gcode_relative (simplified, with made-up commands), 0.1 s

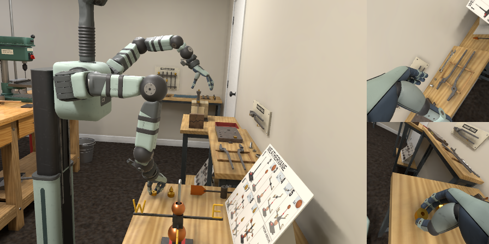R 361 -109 24, -19 18 -96, 70 71 0, 18, tips 12 24 104, 20 55 105, 5 55 105, -8 35 47. L 542 333 413, -1 0 -100, -98 17 1, 81, tips 13 10 103, 18 -89 104, 3 -89 105, -11 -90 102. Base. Camera 496 -1206 582, -3 97 -23, 100 4 5

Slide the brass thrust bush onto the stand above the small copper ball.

T1 G91 G1 X2.0 Y-7.3 Z17.0 A0.0 B0.1 C-1.5 S4.0
